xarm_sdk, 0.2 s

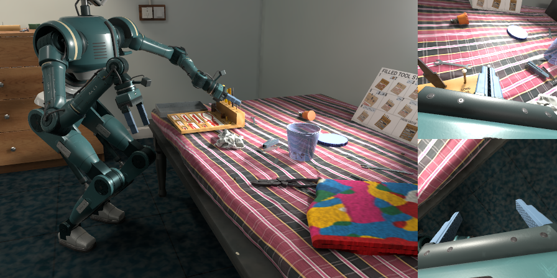R 454 -316 178, 34 0 -94, 22 -97 8, 110. L 613 301 126, 84 26 -49, 29 -96 0, 3. Base. Camera 1107 -1369 575, -34 88 -34, 93 36 0
right.set_servo_cartesian([453.7, -315.7, 178.1, 175.2, -19.5, 14.1])
right.set_gripper_position(850)
left.set_servo_cartesian([613.0, 301.5, 126.2, -179.6, -60.9, 16.6])
left.set_gripper_position(19)
base.move(0.0, 0.0, 0.0)

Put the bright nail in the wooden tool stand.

right.set_servo_cartesian([453.6, -315.7, 178.1, 175.2, -19.5, 14.1])
left.set_servo_cartesian([613.0, 301.5, 123.2, -179.5, -60.9, 16.6])
left.set_gripper_position(0)
base.move(0.2, -0.2, 0.0)
